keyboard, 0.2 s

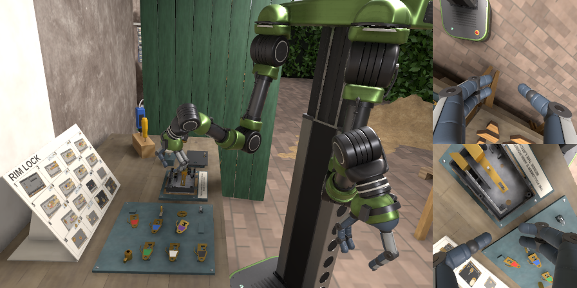R -143 506 985, -1 100 1, 85 2 -52, 40, tips 0 -28 129, 12 28 131, -12 28 131. L 339 434 492, 0 100 0, 53 0 -85, 43, tips 0 31 145, 12 -29 146, -12 -30 146. Base. Camera 616, 2 37 93, 100 -6 0

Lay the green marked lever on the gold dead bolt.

R> a4 f10 s44 q5 index 0 -1 0 middle 0 -1 0
